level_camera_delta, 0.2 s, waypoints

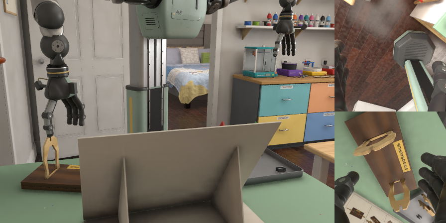R -308 264 856, 3 100 2, 36 -3 93, 92, tips 0 -58 145, 23 53 147, 0 52 147, -23 52 147. L 536 68 1406, 0 100 0, -69 0 -72, 126, tips 0 76 145, 23 -74 147, 0 -74 147, -23 -74 147. Base. Camera 439, 0 25 97, 100 -1 0

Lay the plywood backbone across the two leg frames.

R543485510502532499484t500507500i500489500m500488500r500488500 L500500501500500500500 B500500500
